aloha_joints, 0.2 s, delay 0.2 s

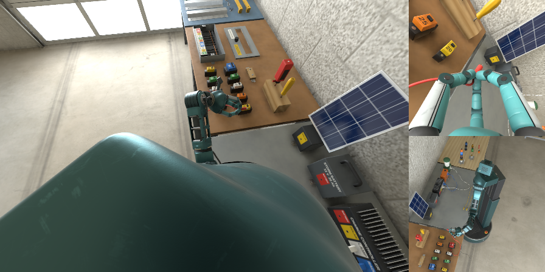R joints -51 19 105 -37 -87 127, 495 202 148, 62 -64 -45, -46 -77 44, 2, tips 0 -11 152, 6 3 150, -8 5 152. Torso joints 646. Base. Head 41 64. Camera 76 41 720, 33 29 -90, 66 -75 0
[-0.892, 0.326, 1.834, -0.645, -1.516, 2.211, 0.01, 0.000, -0.011, 0.152, 0.006, 0.003, 0.150, -0.008, 0.005, 0.152, 0.646, 0.000, 0.000, 0.000, 0.723, 1.120]

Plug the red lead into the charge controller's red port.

[-1.040, 0.445, 1.836, -0.774, -1.625, 2.135, 0.00, 0.000, -0.006, 0.150, 0.004, 0.003, 0.149, -0.002, 0.001, 0.148, 0.646, 0.000, 0.000, 0.000, 0.722, 1.120]
